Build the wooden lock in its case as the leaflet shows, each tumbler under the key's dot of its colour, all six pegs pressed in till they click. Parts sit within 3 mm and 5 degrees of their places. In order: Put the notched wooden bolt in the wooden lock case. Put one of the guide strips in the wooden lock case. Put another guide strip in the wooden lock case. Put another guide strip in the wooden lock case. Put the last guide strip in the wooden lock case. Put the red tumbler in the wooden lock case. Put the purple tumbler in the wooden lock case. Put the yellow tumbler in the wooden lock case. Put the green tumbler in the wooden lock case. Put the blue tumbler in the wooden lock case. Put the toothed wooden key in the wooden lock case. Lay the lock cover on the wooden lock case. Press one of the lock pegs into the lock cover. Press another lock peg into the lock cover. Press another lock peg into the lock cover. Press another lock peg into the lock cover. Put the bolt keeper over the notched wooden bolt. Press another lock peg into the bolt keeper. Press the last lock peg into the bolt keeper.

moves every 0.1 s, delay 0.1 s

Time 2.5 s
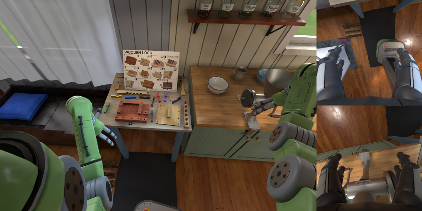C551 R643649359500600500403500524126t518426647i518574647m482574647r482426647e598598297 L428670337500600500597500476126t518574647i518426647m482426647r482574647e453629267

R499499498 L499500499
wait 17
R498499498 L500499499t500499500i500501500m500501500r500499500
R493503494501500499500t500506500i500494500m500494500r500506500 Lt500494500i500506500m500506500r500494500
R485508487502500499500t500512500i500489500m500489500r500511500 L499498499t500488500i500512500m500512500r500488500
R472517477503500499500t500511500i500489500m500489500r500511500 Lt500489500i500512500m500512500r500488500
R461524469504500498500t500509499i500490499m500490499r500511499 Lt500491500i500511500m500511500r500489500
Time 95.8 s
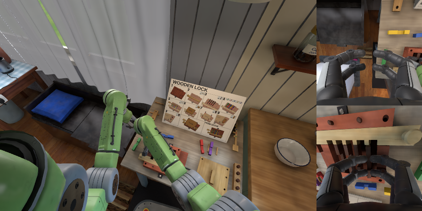C551 R500702333520598492409522536004t518489630i518509630m482509630r482489630e529635273 L458675363500599517594506465015t518515631i518484630m482484631r482516631e458627276

R505503497505500511500
R505502497503500508500
R503500498501500503500
hold
hold
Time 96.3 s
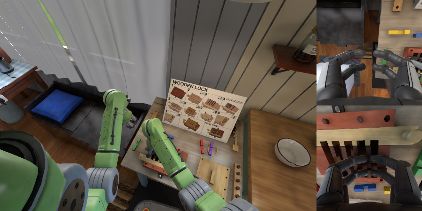C551 R501703332507600497407508536005t518489630i518509630m482510630r482489630e534639267 L458675363500599517594506465015t518515631i518484630m482484631r482516631e458627276

hold
hold
hold
R501500499t500503498i500496498m500495498r500506497
Rt500500499i500499500m500499500r500501500
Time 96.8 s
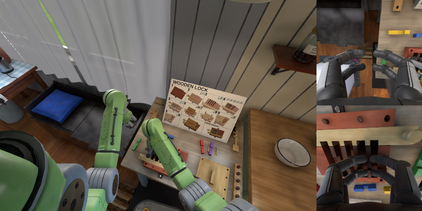C551 R501703332508600497407508536005t518489630i518509630m482510630r482489630e535639267 L458675362500599517594506465015t518515631i518484630m482484631r482516631e458627276

Rt500499500i500501500m500501500r500499500
Rt500498500i500502500m500502500r500498500
Rt500497500i500503500m500503500r500497500
Rt500496500i500504500m500504500r500496500
Ri500505501m500505501r500498500
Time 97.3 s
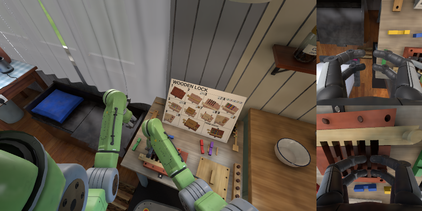C551 R501703332508600497407508536007t518487630i518510630m482510630r482487630e535639267 L458675362500599517594506465015t518515631i518484630m482484631r482516631e458627276

hold
Ri500504501m500504501
hold
R501496499500500501500i500503501
R501489499501500503500
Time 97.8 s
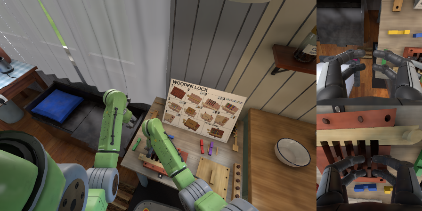C551 R501703332507600497407508536015t518484630i518514630m482515630r482485630e535639267 L458675363500599517594506465015t518515631i518484630m482484631r482516631e458627276

R510484500502499505500t500497500i500505500m500504500r500496500
R527484500502497505500i500503500m500503500
R544488502502494503500
R554495504501493501500
R559499505500493500500
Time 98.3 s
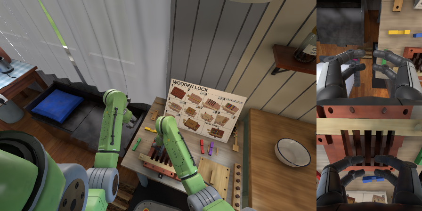C551 R514696333500600500405500531021t518481630i518519630m482519630r482482631e541642262 L458675362500599517594506465015t518515631i518484630m482484631r482516631e458627276

R559500505499493499500
R559499505500493499500
R560499505500492499500
R559500504500492499500
R557499504500493499500
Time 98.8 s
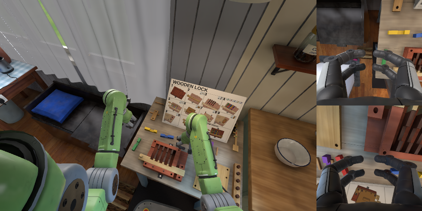C551 R546696336500600500401500517022t518481630i518519630m482519630r482481631e551644260 L457675362500599517594506465015t518515631i518484630m482484631r482516631e458627276

R550501504500494499500
R540504503500495499500
R527507502500497499500
R513509500
R504508500
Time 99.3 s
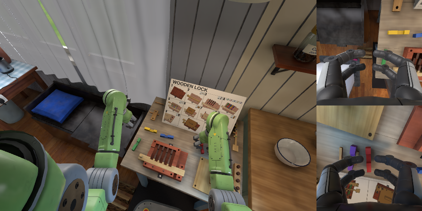C551 R567699338500600500400500508022t518481630i518519630m482519630r482481631e557643262 L457675362500599517594506465015t518515631i518484630m482484631r482516631e457627276

hold
hold
hold
hold
hold
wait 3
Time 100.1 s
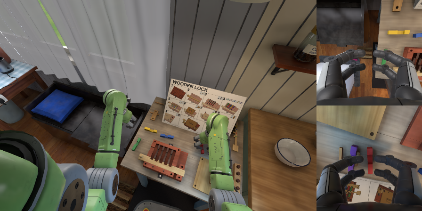C551 R568700339500600500400500508022t518481630i518519630m482519630r482481631e557643262 L457675362500599517594506465015t518515631i518484630m482484631r482516631e458627276

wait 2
R499507499500499500500
R499515499
R499516498500499500500
R499513499t500504500i500497500m500497500r500503500
R500507499t500506500i500495500m500495500r500505500
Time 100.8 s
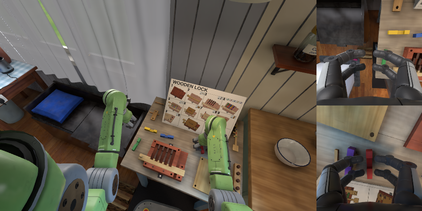C551 R567706338500600499400500507022t518481630i518519630m482519630r482481631e557643262 L457675362500599517594506465015t518515631i518484630m482484631r482516631e457627276

R500502499501500500500
Rt500504500i500495500m500495500r500505500
Ri500495500m500495500r500505500
Rt500497500i500501500m500500501r500505500
Rt500500499i500497498m500497498r500503498
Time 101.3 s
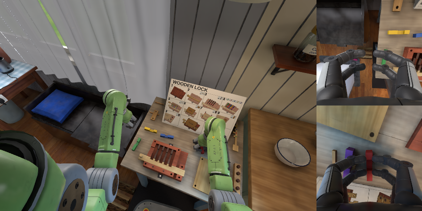C551 R567707339500600500400500507011t518486631i518514631m482513631r482487631e557643262 L457675362500599517594506465015t518515631i518484630m482484631r482516631e458627276

Rt500502498i500495496m500495496r500505496
R500499499i500494497
R500492499
R500482499500499500500m500495498r500505497
R496469499500494500500i500495498m500494498r500506497
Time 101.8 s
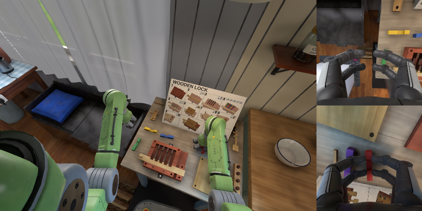C551 R567705339500600500400500507010t518486630i518512630m482513630r482487630e557643262 L457675362500599517594506465015t518515631i518484630m482484631r482516631e457627276

R491463498500488501500t500503498i500494497m500494497r500507496
R482474497500477502500t500504498i500493497m500493497r500508496
R474490496499467502500i500492496m500492496r500509495
R471498496498463502500t500505497m500491495r500510495
R471500496498462502500i500491495
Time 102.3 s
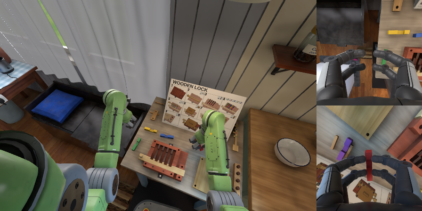C551 R557693337498600499408498461010t518487630i518512630m482513630r482487630e555643262 L457675363500599517594506465015t518515631i518484630m482484631r482516631e458627276

R471500496499462502500
R471500495498462502500
R471500495498462502500
R471499496498463502500
R471499495498463502500
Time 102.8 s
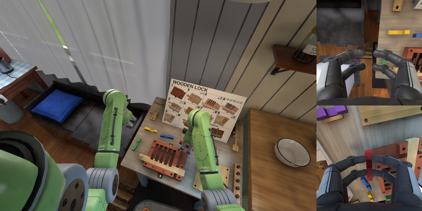C551 R542693335497600494451493413010t518487630i518512630m482513630r482487630e551642263 L457675362500599517594506465015t518515631i518484630m482484631r482516631e458627276

R471499496498462501500
R470499496498462501500
R470499496497463501500
R471500495497463500500
R471500495498462500500
